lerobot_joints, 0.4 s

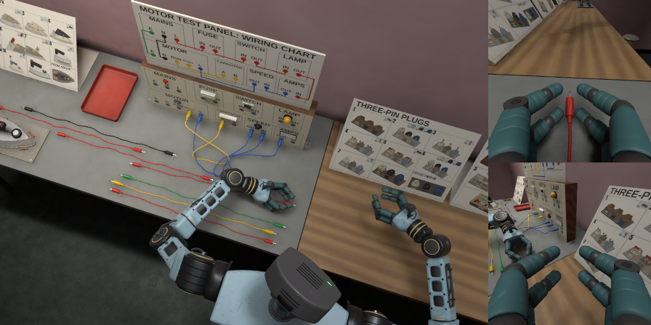R joints -1 58 3 118 108 -46 44, 501 -208 209, 55 78 -30, 82 -57 0, 22, tips 18 -19 131, 19 19 131, -19 19 131, -19 -20 131. L joints 16 34 -29 93 100 -65 14, 457 65 27, 6 -91 -42, -100 -7 0, 16, tips 19 16 131, 19 -16 131, -19 -16 131, -19 15 131. Torso joints 662. Base. Camera -126 70 1682, 38 10 -92, 32 -95 2
{"right_j1.pos": -1.2, "right_j2.pos": 58.1, "right_j3.pos": 3.3, "right_j4.pos": 117.6, "right_j5.pos": 107.7, "right_j6.pos": -46.0, "right_j7.pos": 43.7, "right_grip.pos": 20, "right_thumb_x.pos": 18.4, "right_thumb_y.pos": -19.3, "right_thumb_z.pos": 131.2, "right_index_x.pos": 18.6, "right_index_y.pos": 19.4, "right_index_z.pos": 130.8, "right_middle_x.pos": -18.6, "right_middle_y.pos": 19.3, "right_middle_z.pos": 130.7, "right_ring_x.pos": -18.6, "right_ring_y.pos": -19.6, "right_ring_z.pos": 130.9, "left_j1.pos": 16.5, "left_j2.pos": 34.5, "left_j3.pos": -28.8, "left_j4.pos": 92.9, "left_j5.pos": 99.6, "left_j6.pos": -64.5, "left_j7.pos": 14.3, "left_grip.pos": 15, "left_thumb_x.pos": 18.6, "left_thumb_y.pos": 16.4, "left_thumb_z.pos": 131.1, "left_index_x.pos": 18.6, "left_index_y.pos": -16.0, "left_index_z.pos": 131.1, "left_middle_x.pos": -18.6, "left_middle_y.pos": -15.5, "left_middle_z.pos": 130.9, "left_ring_x.pos": -18.6, "left_ring_y.pos": 14.9, "left_ring_z.pos": 130.9, "t1.pos": 662.2, "forward.pos": 0.0, "left.pos": 0.0, "turn_left.pos": 0.0}

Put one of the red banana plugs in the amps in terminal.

{"right_j1.pos": -1.1, "right_j2.pos": 58.1, "right_j3.pos": 3.2, "right_j4.pos": 117.5, "right_j5.pos": 107.7, "right_j6.pos": -46.1, "right_j7.pos": 43.7, "right_grip.pos": 20, "right_thumb_x.pos": 18.4, "right_thumb_y.pos": -19.2, "right_thumb_z.pos": 131.3, "right_index_x.pos": 18.6, "right_index_y.pos": 19.2, "right_index_z.pos": 131.1, "right_middle_x.pos": -18.6, "right_middle_y.pos": 19.6, "right_middle_z.pos": 130.8, "right_ring_x.pos": -18.6, "right_ring_y.pos": -19.8, "right_ring_z.pos": 131.0, "left_j1.pos": 16.5, "left_j2.pos": 34.4, "left_j3.pos": -28.9, "left_j4.pos": 92.8, "left_j5.pos": 99.5, "left_j6.pos": -64.5, "left_j7.pos": 14.4, "left_grip.pos": 0, "left_thumb_x.pos": 18.6, "left_thumb_y.pos": 8.8, "left_thumb_z.pos": 131.3, "left_index_x.pos": 18.6, "left_index_y.pos": -8.2, "left_index_z.pos": 131.4, "left_middle_x.pos": -18.6, "left_middle_y.pos": -8.9, "left_middle_z.pos": 131.4, "left_ring_x.pos": -18.6, "left_ring_y.pos": 8.4, "left_ring_z.pos": 131.3, "t1.pos": 662.0, "forward.pos": 0.2, "left.pos": 0.0, "turn_left.pos": 0.0}
